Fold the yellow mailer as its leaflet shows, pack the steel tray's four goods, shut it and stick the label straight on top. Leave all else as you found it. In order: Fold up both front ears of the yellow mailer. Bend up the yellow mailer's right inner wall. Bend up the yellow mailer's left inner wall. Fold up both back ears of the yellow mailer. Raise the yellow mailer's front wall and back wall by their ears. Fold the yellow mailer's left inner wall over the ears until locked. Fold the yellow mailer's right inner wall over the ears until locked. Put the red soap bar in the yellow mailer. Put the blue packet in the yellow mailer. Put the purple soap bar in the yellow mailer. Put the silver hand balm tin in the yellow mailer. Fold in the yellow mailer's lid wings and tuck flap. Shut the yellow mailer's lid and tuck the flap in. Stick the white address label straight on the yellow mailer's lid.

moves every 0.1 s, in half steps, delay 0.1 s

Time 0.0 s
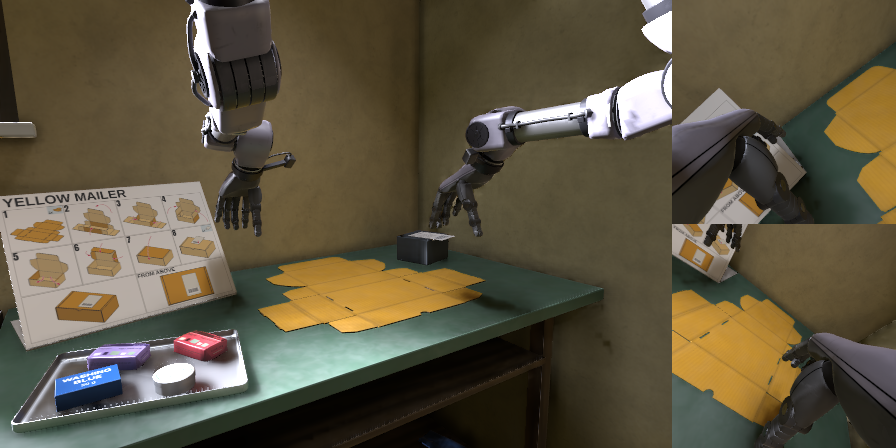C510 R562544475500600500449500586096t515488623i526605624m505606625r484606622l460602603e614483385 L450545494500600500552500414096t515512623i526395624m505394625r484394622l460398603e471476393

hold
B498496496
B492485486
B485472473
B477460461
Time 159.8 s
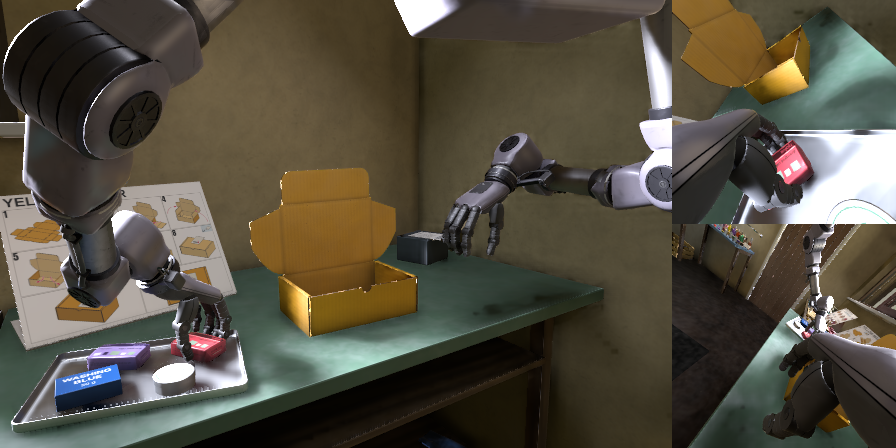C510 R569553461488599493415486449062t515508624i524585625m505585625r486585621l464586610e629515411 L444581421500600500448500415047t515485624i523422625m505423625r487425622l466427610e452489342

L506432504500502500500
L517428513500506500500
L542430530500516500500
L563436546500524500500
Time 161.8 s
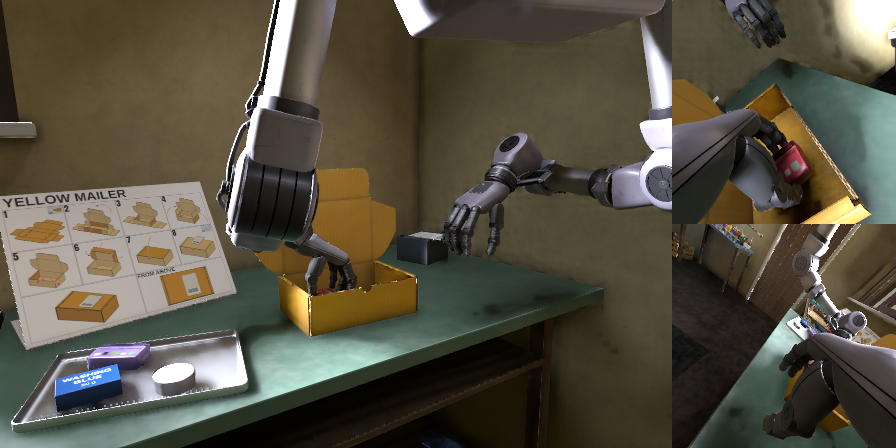C510 R569553461488599493415486449062t515508624i524585625m505585625r486585621l464586610e629515411 L497577459501600499411500454047t515485624i523423625m505423625r487425622l467427610e483515374

L500524500
L500520500
L498512501
L498504501
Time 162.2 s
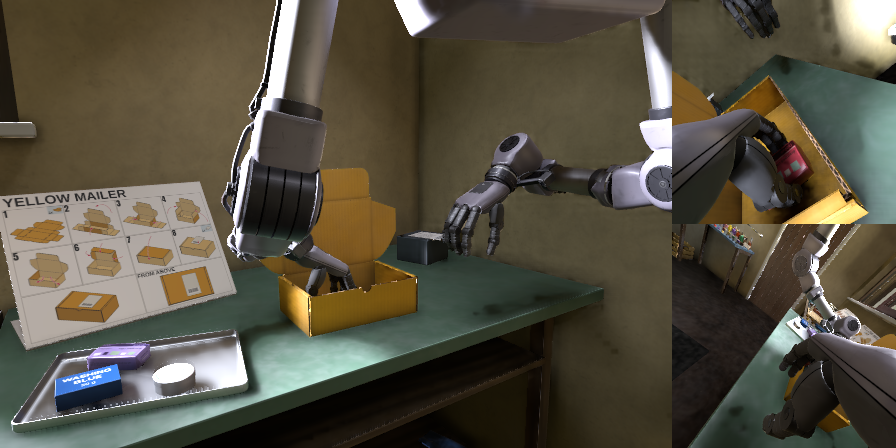C510 R569553461488599493415486449062t515508624i524585625m505585625r486585621l464586610e629515411 L497582458500600500411500454047t515485624i523423625m505423625r487425622l467427610e484516375

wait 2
Lt499491499i500505499m500502500r500501500l500500499
Lt500497500i500502500m500501500l500500499
L498500501t500501500i500499500m500499500r500499500l500499500
Ll500500501
L498500501500502500500t500501500i500499500m500499500r500499500l500499501
L498496501i500499500m500499500r500499500l500499500
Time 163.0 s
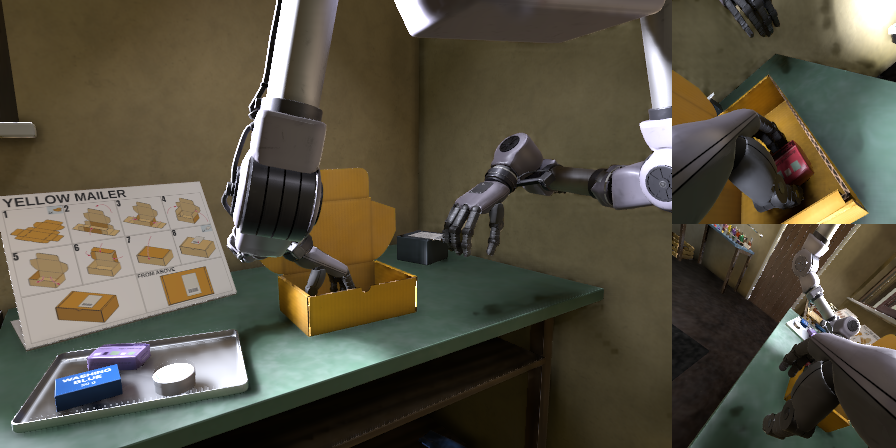C510 R569553461488599493415486449062t515508624i524585625m505585625r486585621l464586610e629515411 L496582459500600500411500454050t515486624i523421625m505422625r487424622l466426609e484516375

L498480501t500503500i500497500m500497500r500497500l499497500
L498462501t500504500i500495500m500495500r499493500l499493500
L500440500i500497500l498492500
L497422499
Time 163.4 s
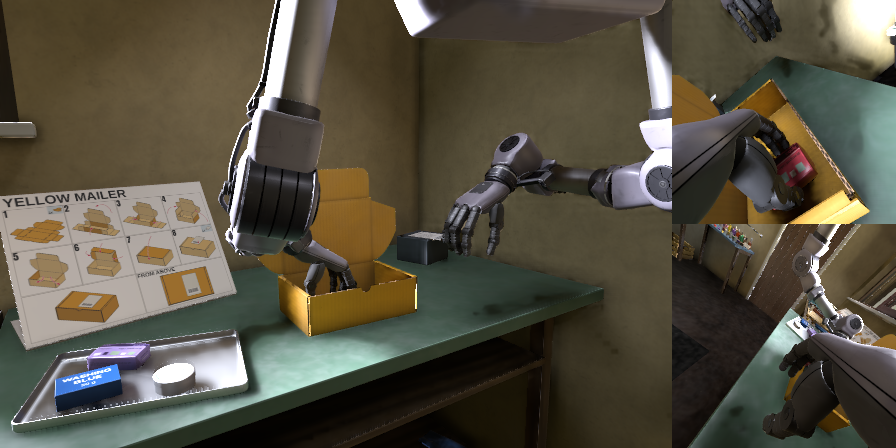C510 R569553461488599493415486449062t515508624i524585625m505585625r486585621l464586610e629515411 L496578459500600500411500455055t515489624i524418625m505419625r486420622l466422610e483515375

L488410489500502500500l499497500
L472412476500506500500t500501500i500499500m500499500r500499500l500498500
L447442457500512500500t500504500i500496500m500495500r500495500l499495500
L424470440498518501500t500507500i501492500m500492500r499492500
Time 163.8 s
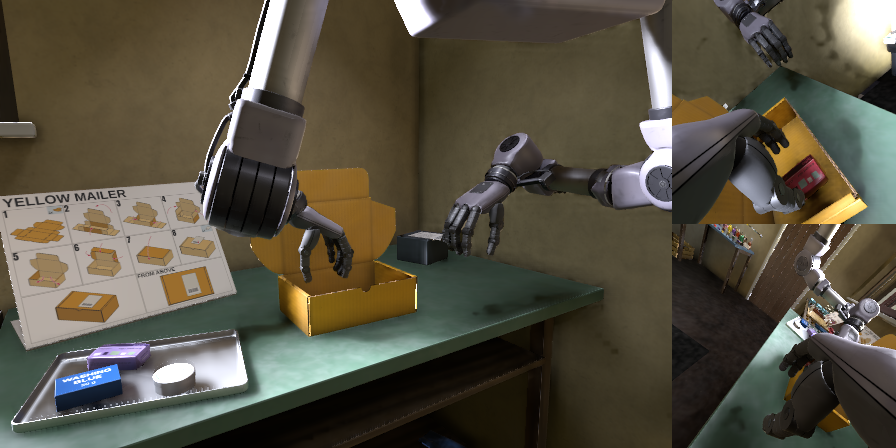C510 R569553461488599493415486449062t515508624i524585625m505585625r486585621l464586610e629515411 L493560456500600501410500456059t515491624i524416625m505417625r486416622l464416610e475513371

L414488431497520499500
L411494430499522498500l499497499
L415496433500524500500i500499500
L415496433500530500500
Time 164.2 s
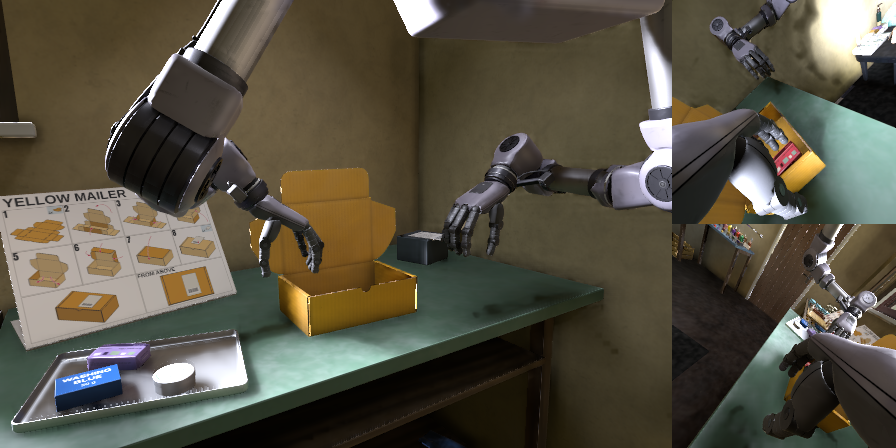C510 R569553461488599493415486449062t515508624i524585625m505585625r486585621l464586610e629515411 L476556443500600500405500470073t515497624i525409626m505409625r485409622l463411609e456502361

L426500441500532500500
L438502452498534501500
L444502456498536501500
L444502456501538502500
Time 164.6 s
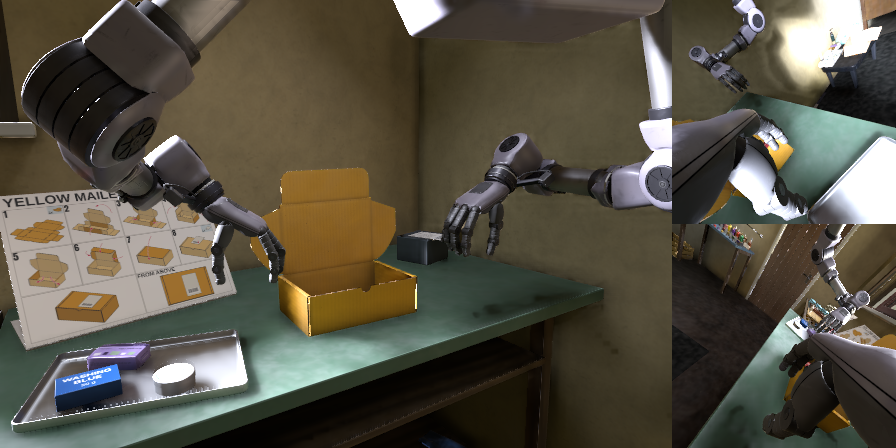C510 R569553461488599493415486449062t515508624i524585625m505585625r486585621l464586610e629515411 L460555430501600500400501492074t515497624i525409626m505409625r485409622l463409608e444490357

L444502456501538502500
L447502457498538501500
L447502457498536501500
L445504458498536501500
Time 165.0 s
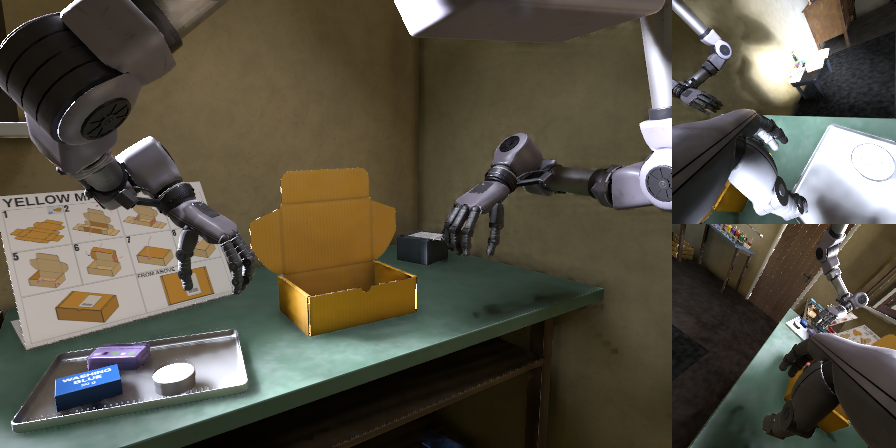C510 R569553461488599493415486449062t515508624i524585625m505585625r486585621l464586610e629515411 L448555421500600501402500521074t515497624i525409626m505409625r485409622l463409608e439485357

L443506454498536501500
L444506456500536500500
L443510454501536502500
L441514453499538503500
